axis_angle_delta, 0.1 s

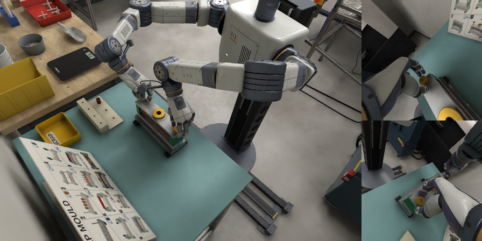R 529 -91 996, 0 1 -100, -54 84 1, 34, tips 15 22 125, 24 71 125, 7 71 126, -10 40 66, -22 39 59. L 493 116 995, 0 0 -100, -5 -100 0, 34, tips 15 -23 125, 24 -71 125, 6 -71 125, -10 -40 66, -21 -39 60. Base. Camera 784 535 1709, -36 -49 -79, -84 54 5

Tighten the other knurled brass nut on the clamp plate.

right position: -0.1 0.1 0.0; rotation: -0.37 -0.10 0.92 1.7; gripper: 3.4; thumb: 0.0 0.0 0.0; middle: 0.0 0.0 0.0; ring: 0.0 0.0 0.0; little: 0.0 0.0 0.0
left position: -0.1 0.1 0.0; rotation: 0.17 0.20 0.97 1.5; gripper: 3.4; thumb: 0.0 0.0 0.0; index: 0.0 0.0 0.0; middle: 0.0 0.0 0.0; ring: 0.0 0.0 0.0; little: 0.0 0.0 0.0
base: 0.0 0.0 0.0
